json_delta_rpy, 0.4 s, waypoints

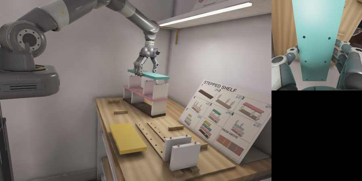R 719 205 271, -3 0 -100, -100 -6 3, 104, tips 0 -66 176, 30 61 178, 0 61 178, -30 61 178. Base. Camera 122 -715 419, 48 84 -25, 88 -48 6

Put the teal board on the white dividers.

{"arm": {"position": {"x": 12.1, "y": 7.7, "z": -20.9}, "rotation": {"roll": 0.7, "pitch": -0.6, "yaw": 0.0}, "grip": 0.58, "thumb": {"thumb_x": 0.0, "thumb_y": 36.0, "thumb_z": -3.0}, "index": {"index_x": 0.0, "index_y": -19.1, "index_z": -0.2}, "middle": {"middle_x": 0.0, "middle_y": -18.1, "middle_z": -0.2}, "ring": {"ring_x": 0.0, "ring_y": -20.1, "ring_z": -0.3}}, "base": {"forward": -0.1, "left": 0.0, "turn_left": 0.0}}
